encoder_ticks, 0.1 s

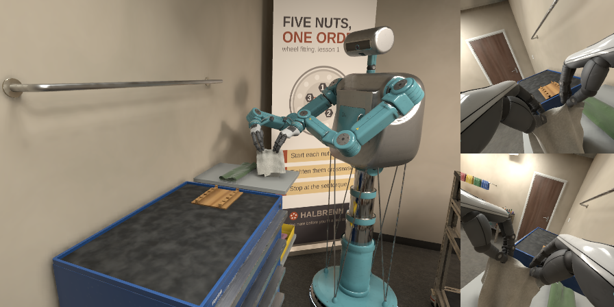R joints 46 17 -25 71 79 -74 -28, 534 -72 1103, -18 45 -87, 59 76 27, 0, tips 14 45 123, 21 55 126, 4 54 124. L joints 44 -8 -68 91 -25 -115 109, 477 -28 1103, 49 -6 -87, -59 -76 -28, 0, tips 17 -41 123, 21 -55 125, 4 -54 125. Torso joints 470. Base. Camera 1006 1283 1439, -22 -94 -24, -97 23 -1
2575,2239,1762,2858,2941,1204,1726,0,14,45,123,21,55,126,4,54,124,2551,1960,1277,3079,1767,741,3285,0,17,-41,123,21,-55,125,4,-54,125,470,0,0,2048

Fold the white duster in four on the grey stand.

2553,2246,1759,2911,2914,1222,1782,0,16,53,120,20,46,122,4,52,123,2561,1995,1258,3127,1798,740,3285,0,17,-50,120,21,-47,122,4,-50,123,469,0,0,2048
